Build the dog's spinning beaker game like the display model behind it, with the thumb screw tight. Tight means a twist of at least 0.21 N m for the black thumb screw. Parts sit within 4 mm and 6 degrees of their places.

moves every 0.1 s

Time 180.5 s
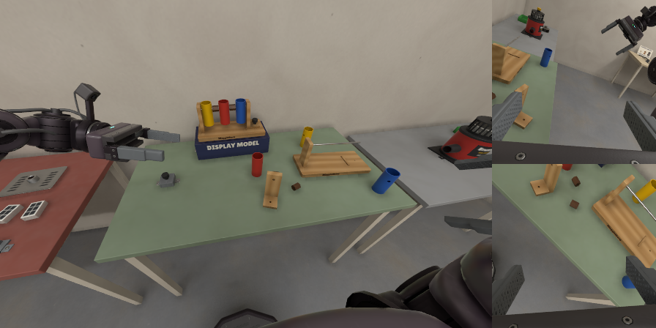C543 R590561294470575559553462576110e542480256 L454555321598519504510470405110e372567244

R500500499 L500499499
R500498499 L500498499
R501494499e499495501 L501494499e500495501
R501489498e500489501 L501489499e500489501
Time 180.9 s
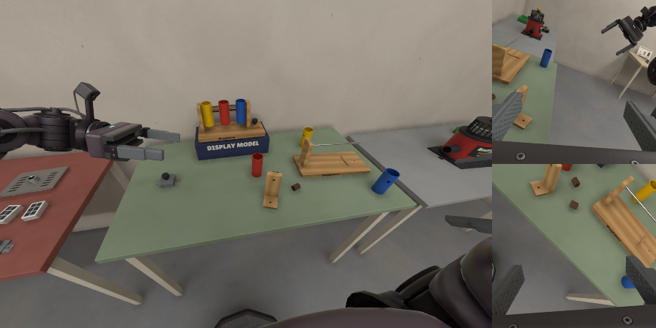C543 R590561294470576558552462576110e542480256 L454554321598519504510470405110e372567244

R500485498e500484502 L501484498e500484501
R500481499e499481501 L500480498e500481501
R501476499e498480499 L500476499e501478502
R501475499e498480499 L500475499e501478502
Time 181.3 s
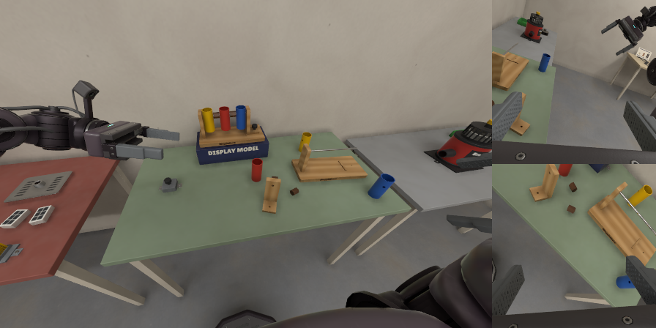C543 R590560294470576558553462576110e542480255 L454554321598519504510470405110e372566245

R500476499e498480500 L501477499e501479502
R500478499e499480500 L501478499e500479501
R500481499e500480501 L500480499e500480501
R501481499e500480502 L500481498e500480501
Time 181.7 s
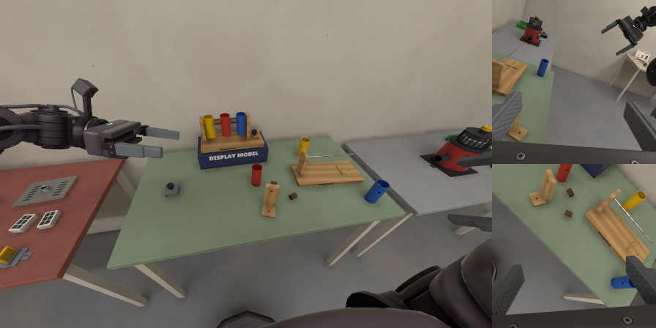C543 R590559294470575558553462576110e541481255 L454553321598519504510470405110e372567245

R501479499e500480501 L501480498e500480501
R501480499e500480501 L501480499e500479501
R500480498e499480501 L500479499e501479501
R500480498e499480502 L500479499e501480501
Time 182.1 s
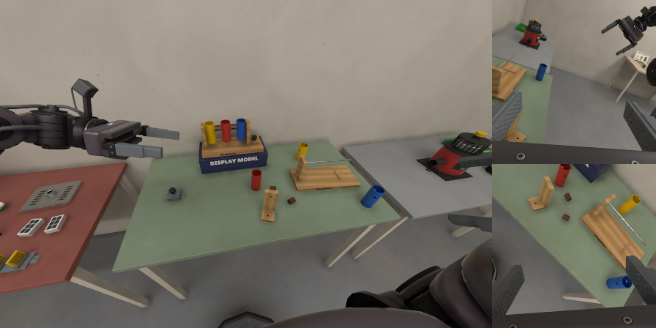C543 R590559294470575558553462576110e542481255 L454553321598519504510470405110e372567245

R500479499e499480502 L501479498e501480501
R500479499e500480501 L501479498e500479501
R501479499e499480501 L500479499e500479501
R501481499e500480501 L500481499e501480501
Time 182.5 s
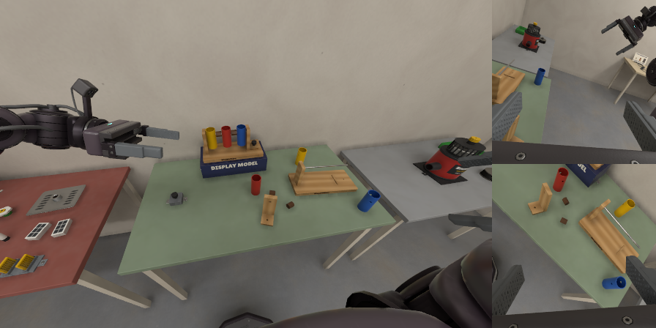C543 R590559294470576558552462576110e541481255 L454553321598519504510470405110e372567245

R500480499e500480501 L501480499e501480501
R500479499e499480501 L501478498e501479501
R501479498e499480501 L501479498e500479501
R501480498e500480502 L500480499e500479501
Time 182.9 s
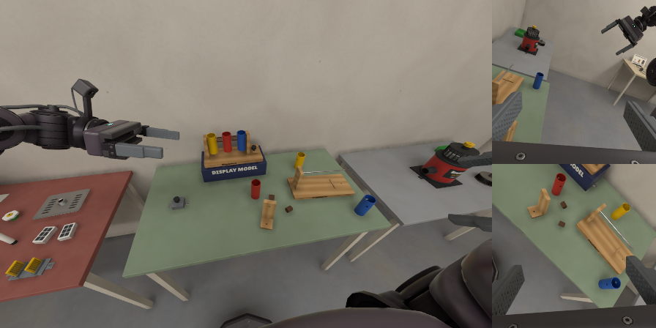C543 R590559294470576558553462576110e541481255 L455553321598519504510470405110e372567244

R500481499e500480502 L500480499e501480501
R500482499e500480502 L500481498e501480501
R500485499e501480504 L501485498e500481500
R501489499e501485504 L501489499e500486500
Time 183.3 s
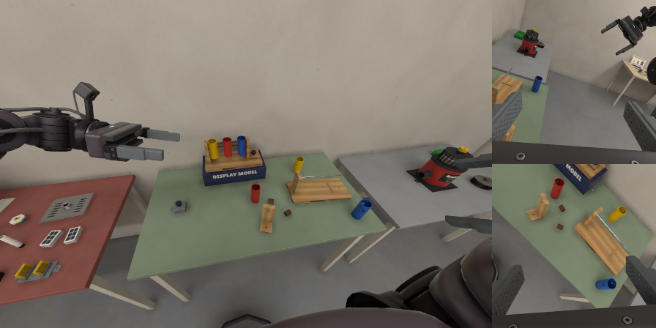C543 R590561294470575559552462576110e542481255 L455555321598519504510470405110e372568244

R501495498e500493503
L500498499
R500499499
hold
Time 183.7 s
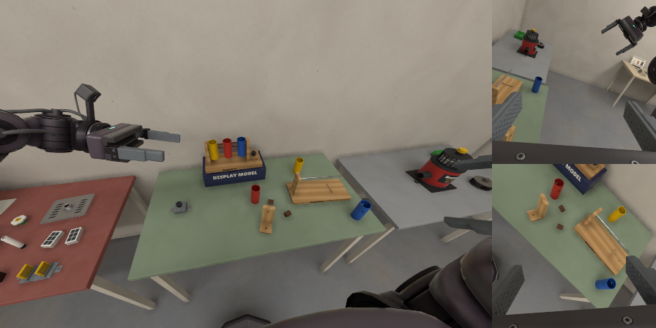C543 R590561294470575558553462576110e542480256 L454555321598519504510470405110e372567244

hold
hold
L501499498 B501497501
B502490502
B504481504
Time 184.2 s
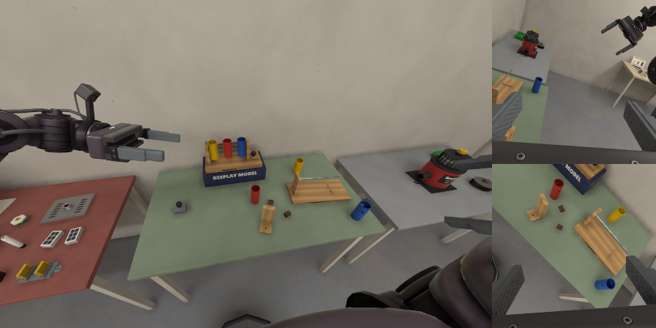C542 R590561294470575559552462576110e543480256 L455555321598518504510470405110e373567245

B506473507
B509465509
B510457510
B511451511
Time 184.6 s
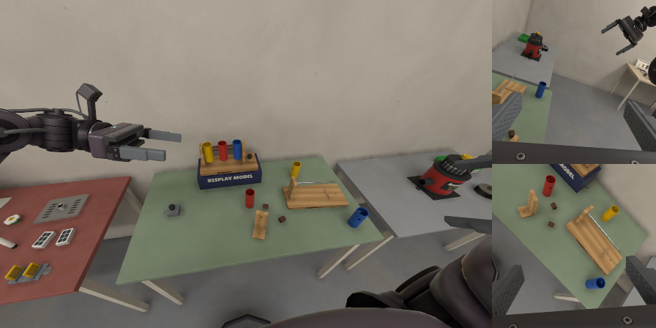C543 R591561294470575558553462576110e544480257 L455555322598519504510470405110e373567245

B512447513
B514444514
B514442514
B515440514
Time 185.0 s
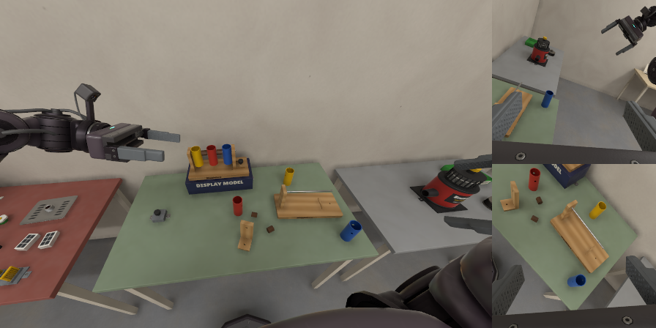C543 R590561294470575559553462576110e542480256 L454555321598519504510470405110e372567244

B515440515
B514442514
B513444513
B512448512
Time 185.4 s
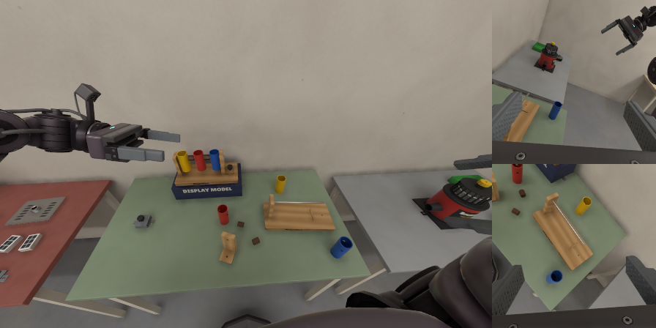C543 R590561294470576558553462576110e544480257 L454555321598519504510470405110e374567245

B511454512
B509460510
B507467508
B506475506
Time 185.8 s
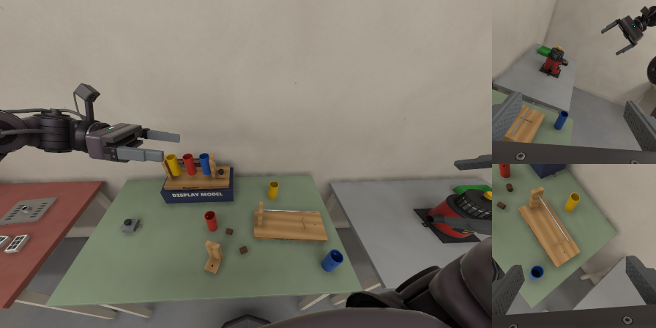C543 R590561293470575558553462576110e541480255 L454555321598519504510470405110e371567243

B504484504
B502492502
hold
hold
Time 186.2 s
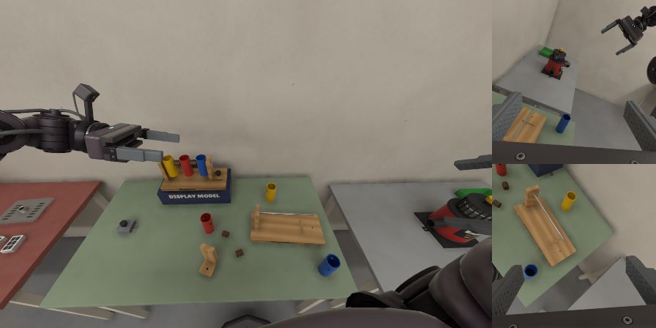C543 R590561293470575558553462576110e541480255 L454555321598519504510470405110e371567243

hold
hold
hold
hold
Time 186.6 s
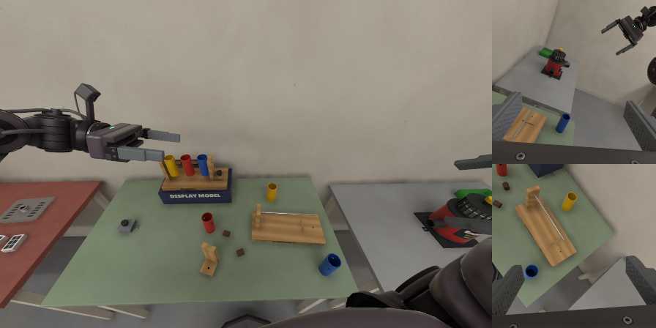C543 R590561294470575558552462576110e542480256 L455555321598519504510470405110e372567244

hold
hold
hold
hold
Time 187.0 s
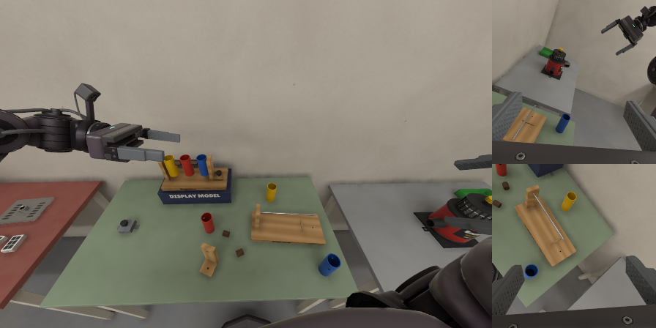C543 R590561294470575558553462576110e542480256 L454555321598519504510470405110e372567244

hold
R502501498499500500500
R503502497498500499500
R504503496497501499500
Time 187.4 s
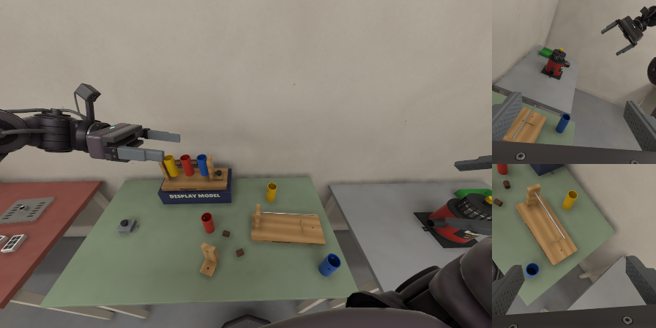C543 R591561293470576558552463576110e542480257 L454555321598519504510470405110e372567244

R506503495496501498500
R507504494494501497500
R508505493493501497500
R510505491492502497500
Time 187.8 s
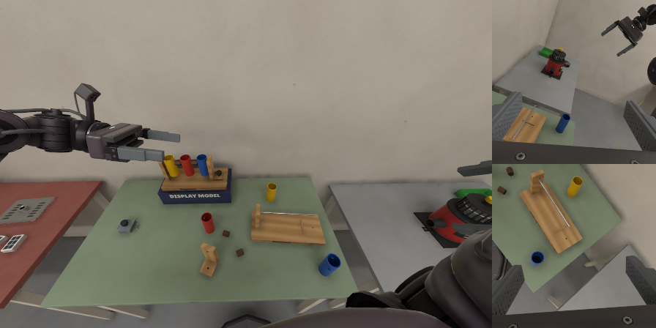C543 R593563291474582551552467579110e541481260 L454555321598519504510470405110e372567244

R512506489491502496500
R512506488489502495500e494507522
R514505487488502495500e494508525
R515504486487502494500e494509524
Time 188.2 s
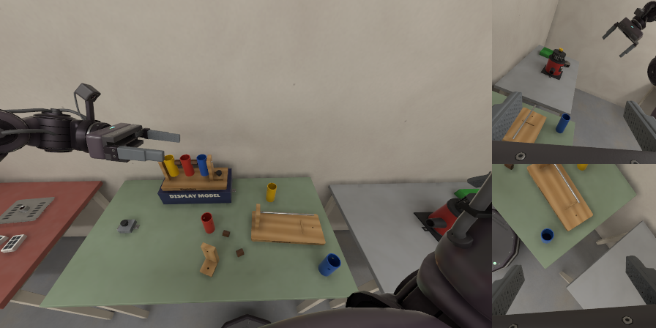C543 R599566287482591538553477582110e539483269 L454555321598519504510470405110e372567244

R516504484486503494500e493510524
R517502483485503493500e493512526
R518500482484503493500e492514527
R518498481483503492500e492516528
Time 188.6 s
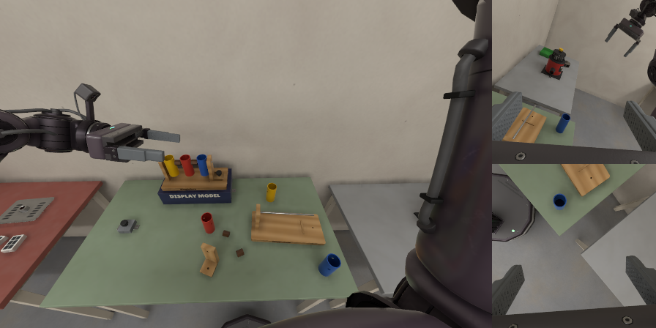C543 R606567280492598517555490583110e537488279 L454555321598519504510470405110e372567244

R518496480482503492500e491519529
R519492480482504491500e492521529
R519489480481504490500
R519485481480504490500
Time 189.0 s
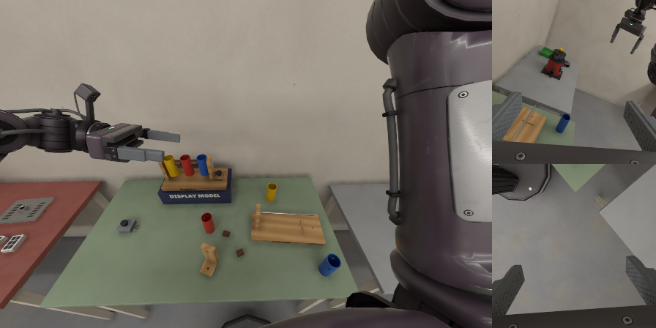C543 R614564271506599489559506580110e534497292 L455555321598519504510470405110e372567244

R518482482479504490500
R517478484478504489500
R516475486478504488500
R514472490477504487500
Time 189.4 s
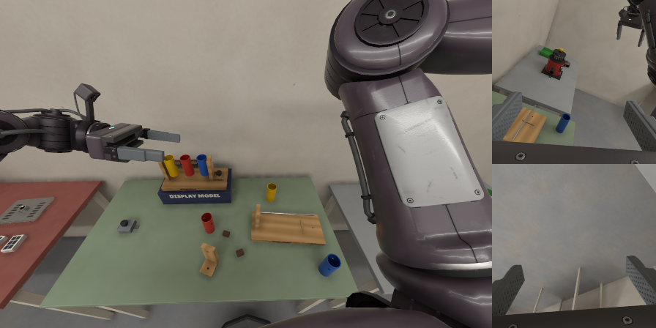C543 R621554265520588457566521572110e531510303 L455555321598519504510470405110e372567244

R512469494477504487500
R509467498477504487500
R507465502476504486500
R505464508476503485500
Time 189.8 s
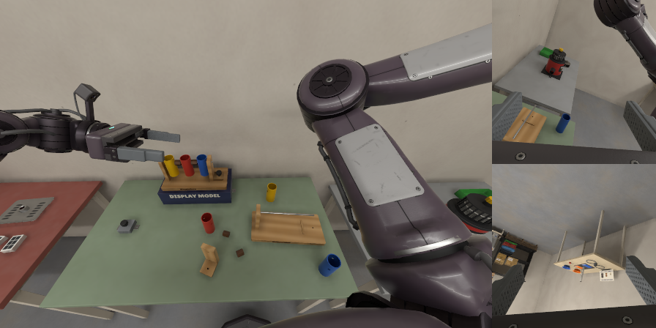C543 R626540264531562428576530558110e529529313 L455555321598519504510470405110e372567243

R501465514476503485500
R498466519476503484500
R495468525476502483500
R492471531477502483500
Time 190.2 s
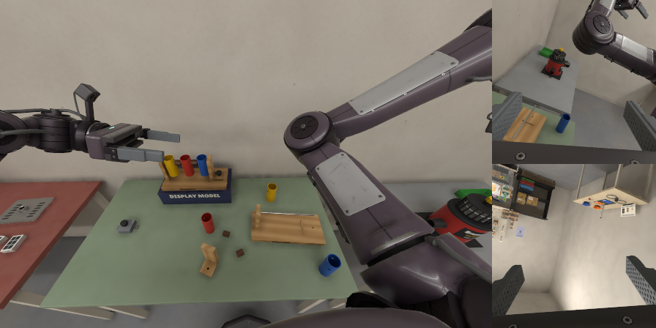C543 R625525273539523411585529544110e529552317 L455555321598519504510470405110e372567243

R489476536477501483500e499550498
R486481540477500483500e500551493
R484487544477500483500e503551489
R482494546477499483500e505551486
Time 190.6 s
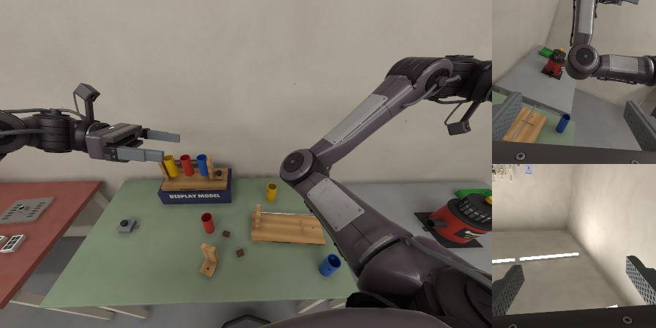C543 R619516292538481410592519535110e531574315 L455555321598519504510470405110e372567243

R479502549477498483500e506551482
R477509551477497483500e508549478
R476516554477495484500e508546474
R472521559476492485500e508544471
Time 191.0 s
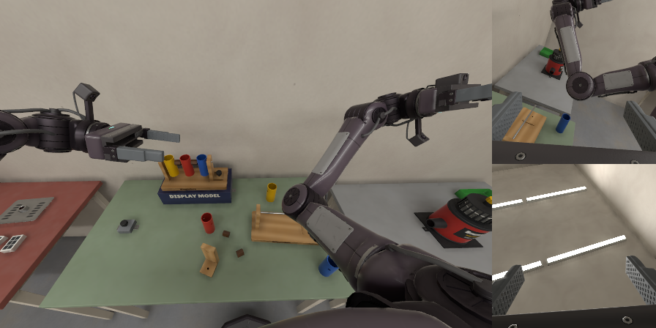C543 R610519312533446423594509534110e534596305 L455555321598519504510470405110e372567243

R466529564474490487500e508541468
R461537567472488489500e508538465
R457544565472486489500e510535463
R454545563473480485500e517531463
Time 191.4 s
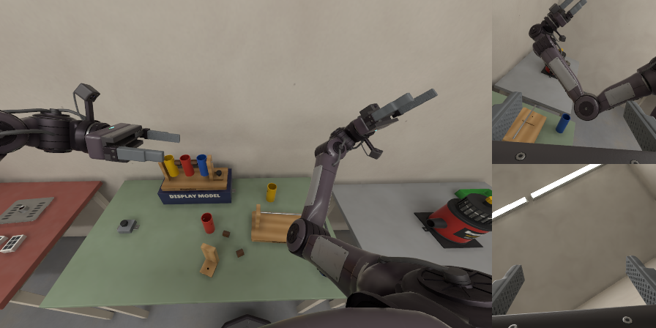C543 R592536345530413462587508549110e537613290 L455555321598519504510470405110e372567243

R448538563472469479500e529526465
R438531562471459475500e540520469
R424532559469453472500e547513474
R410541551466453471500e551505480
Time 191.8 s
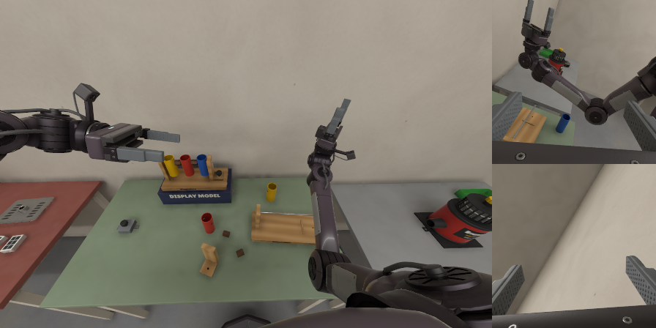C543 R565553372502401514550513586110e552622276 L455555321598519504510470405110e372567243

R399552538465458469500e551498487
R399558524468467467500e547491496
R409560511473476465500e543485504
R424562500479482465500e539482509
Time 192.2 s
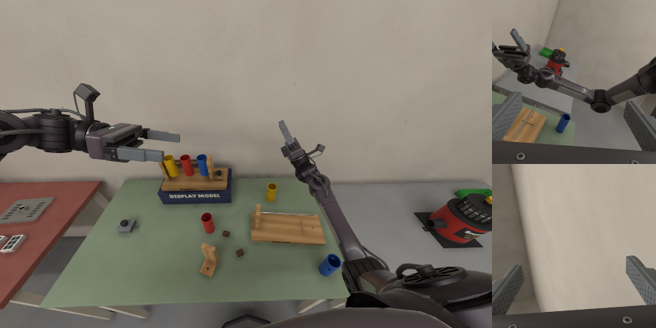C543 R523578384444429544517542589110e571620272 L455555321598519504510470405110e372567243

R439569492482486465500e536480511
R454576486484488464500e533478511
R470576481486490465500e529476512
R484570481490492467500e526475513
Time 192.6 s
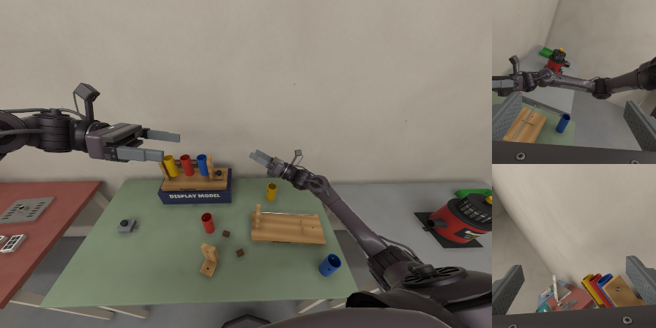C543 R502611379412479542525553581110e586612274 L455555321598519504510470405110e372567243

R496557485495493469500
R507543493499494471500
R515529500502495474500e516471520
R521519505504497476500e514471519
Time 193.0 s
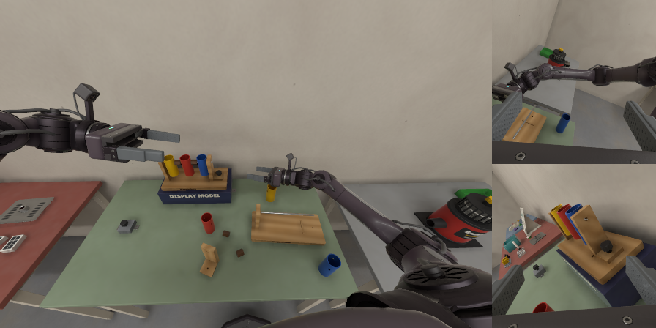C543 R503632375408519534539542582110e595600281 L455555321598519504510470405110e372567243

R525511508505498479500e511473515
R527507508506498481500e509475513
R529507508505499483500e508478511
R529505508504500485500e507480508
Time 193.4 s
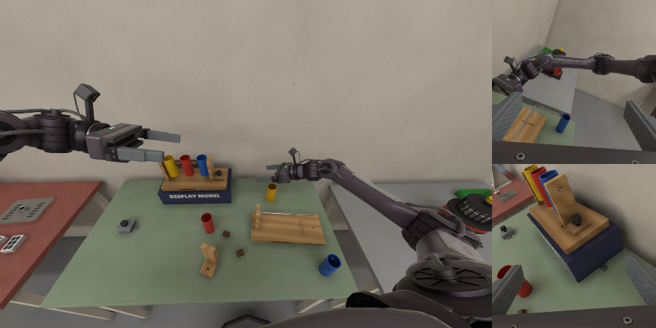C543 R516637379417543534547522586110e600589285 L455555321598519504510470405110e372567243

R529504507504500486500e506482507
R529503507503501487500e505484505
R527502506502501489500e504486504
R525501504502501491500e504488503
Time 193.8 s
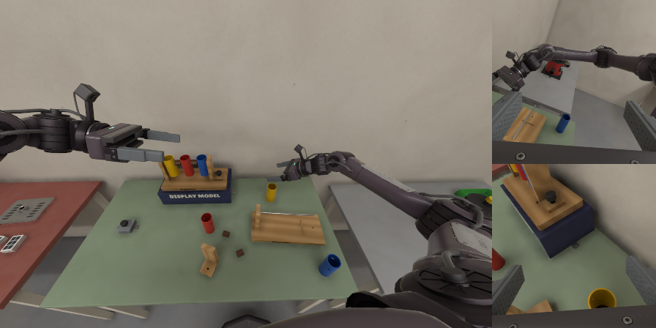C543 R528639383426557537550509586110e604581286 L455555321598519504510470405110e372567243

R522501503502501492500
R518500502502501493500
R514500501501501494500
R510499501501500496500
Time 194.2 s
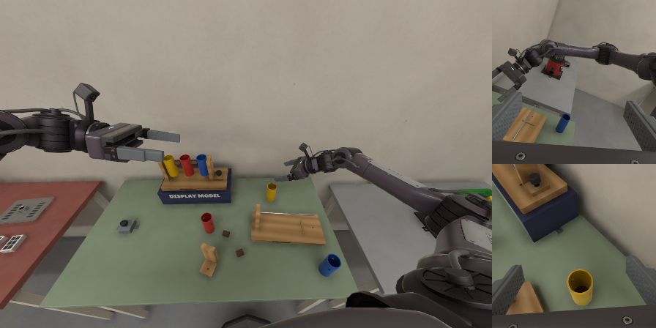C543 R537639385434563540552501585110e605577286 L455555321598519504510470405110e372567243

R506499500
R502499499500500499500
hold
hold
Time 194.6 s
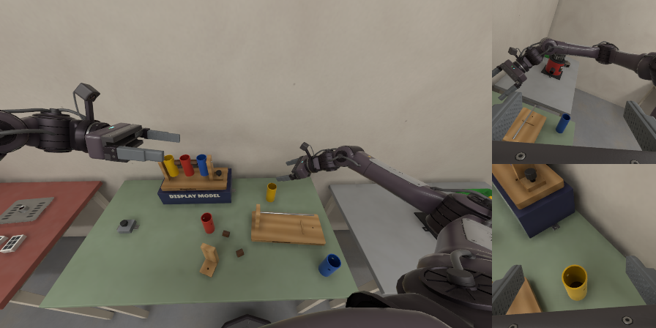C543 R538639385435565540552500585110e606577286 L455555321598519504510470405110e372567243

hold
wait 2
R500498497
hold
R499498497
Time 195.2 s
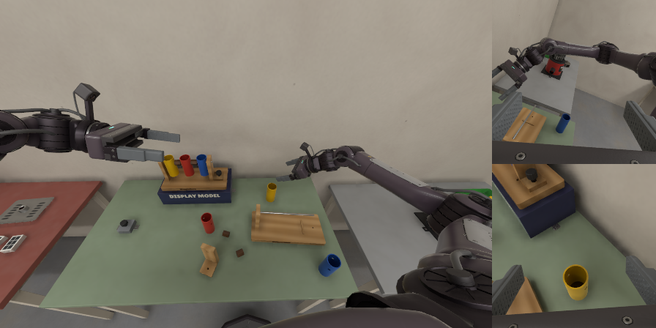C543 R538639385435565540552500585110e606577286 L455555321598519504510470405110e372567243

R499499498
hold
R500499499500500500464
R500503498
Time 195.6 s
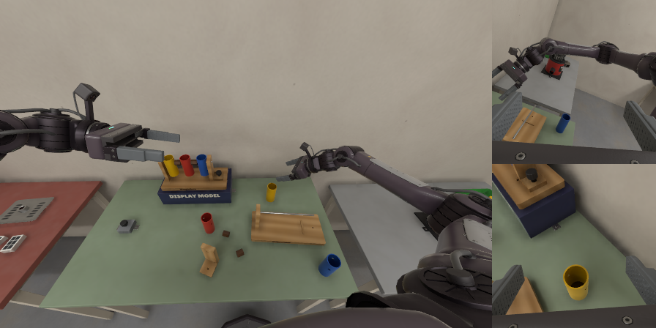C543 R538639385435565540552500585110e606577286 L455555321598519504510470405110e372567243

R500509498
R499521498
R499535499
R499543499
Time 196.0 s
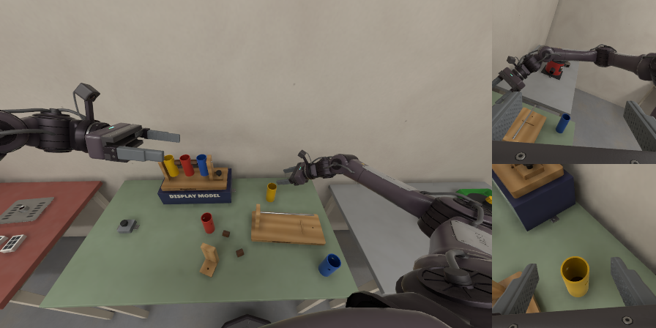C543 R538649385435565539552500585078e604580287 L455555321598519504510470405110e372567243

R500544499501501500500
R500536499
R500523498
R500511498
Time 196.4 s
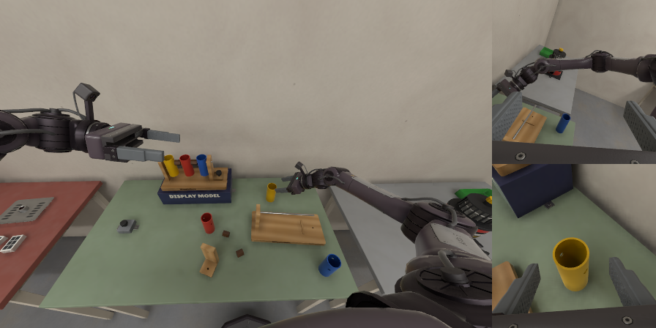C543 R538665384435564540553500585074e599587288 L455555321598519504510470405110e372567243

R500504498
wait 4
R500498499
hold
R500498499
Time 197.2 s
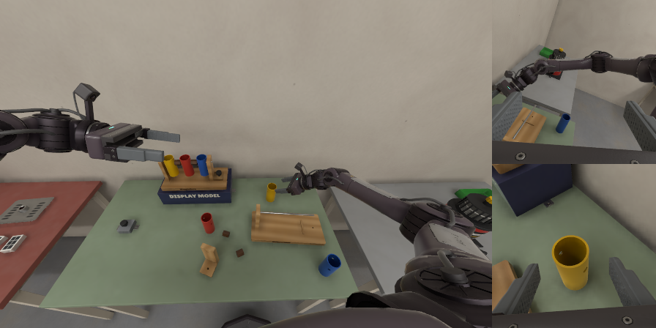C543 R538666385435564541553500585074e598588288 L455555321598519504510470405110e372567243

hold
hold
R499499499
R497502500
R493505501500500500490
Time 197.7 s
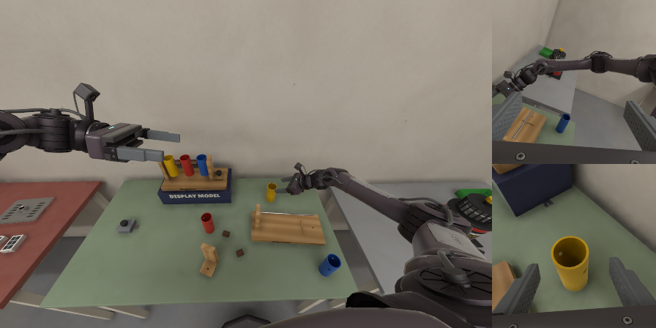C543 R538666385435564540553500585074e598588289 L455555321598519504510470405110e372567243

R487511503
R482515506
R482515507
R485512506500500500500
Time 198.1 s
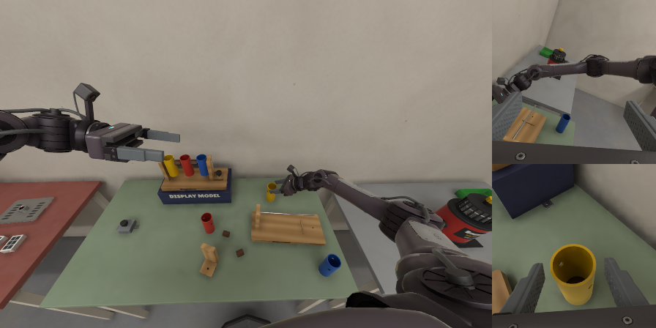C543 R531673388435564540552500585064e591592293 L455555321598519504510470405110e372567243

R490509504
R494505502
R497501500
R499499499
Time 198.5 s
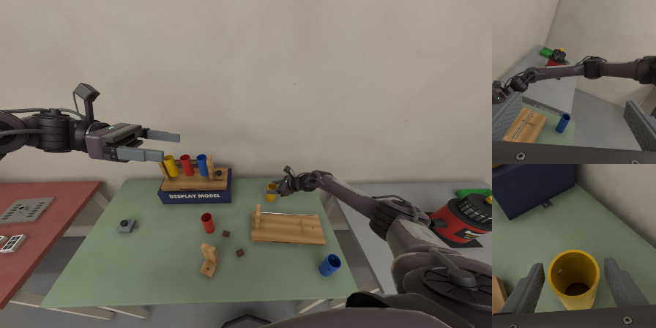C543 R528675390435564540553500585064e587594295 L455555321598519504510470405110e372567243

hold
R500499499500500500479
hold
hold
R499499498
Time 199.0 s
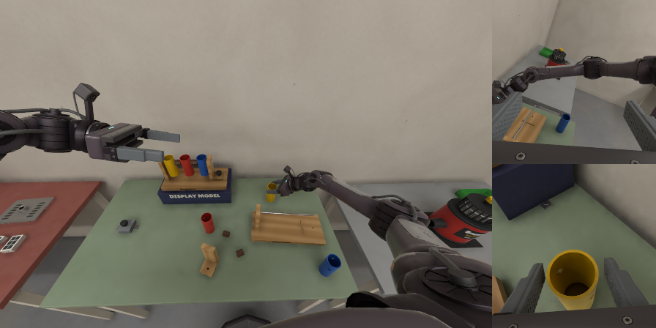C543 R528675390435564540553500585057e586594295 L455555321598519504510470405110e372567243

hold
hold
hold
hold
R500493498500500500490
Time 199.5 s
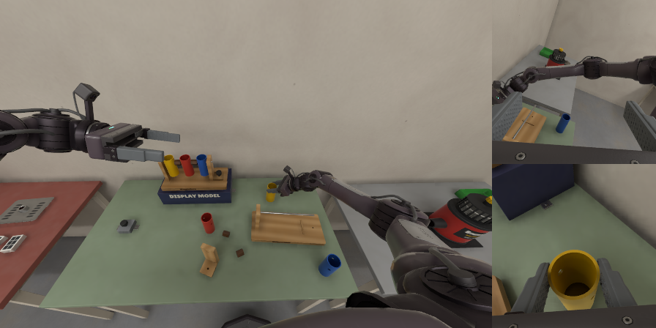C543 R528675390435564540552500585049e586594295 L455555321598519504510470405110e372567243

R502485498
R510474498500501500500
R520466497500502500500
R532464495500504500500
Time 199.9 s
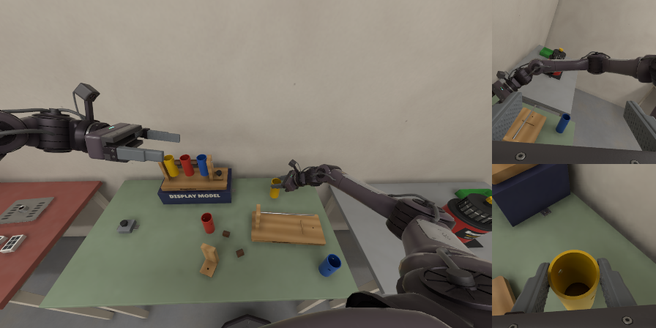C543 R534663389436564542554500584049e594589292 L455555321598519504510470405110e372567243

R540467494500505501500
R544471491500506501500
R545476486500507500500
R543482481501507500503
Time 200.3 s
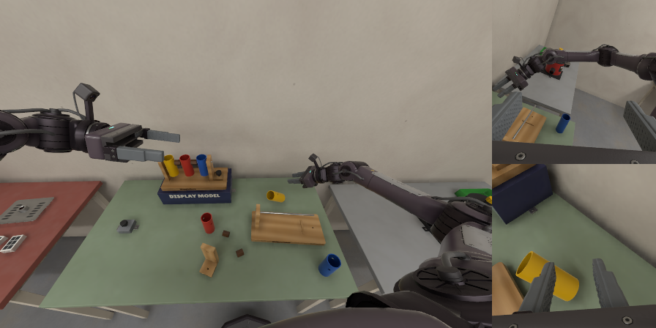C543 R554652385440564548563500578039e607579283 L455555321598519504510470405110e372567243

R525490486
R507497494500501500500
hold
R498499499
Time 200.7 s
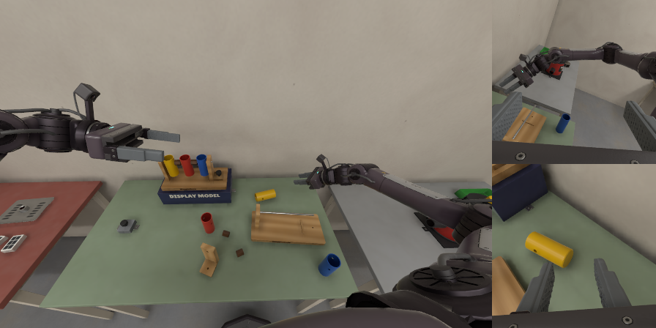C543 R558651383441564549564500577042e611575279 L454555321598519504510470405110e372567243

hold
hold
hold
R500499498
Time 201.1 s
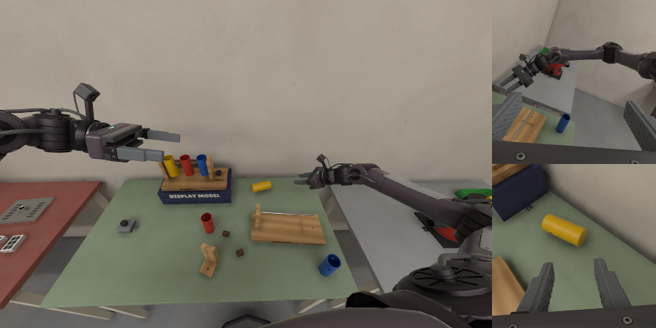C543 R558650383441564549564500577042e611575278 L455555321598519504510470405110e372567243

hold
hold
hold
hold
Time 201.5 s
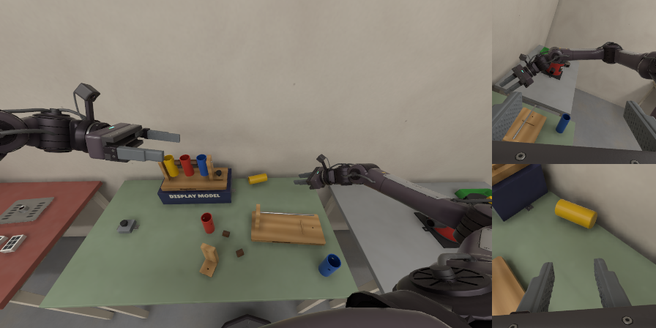C543 R558651383441564549564500577042e611575278 L455555321598519504510470405110e372567243

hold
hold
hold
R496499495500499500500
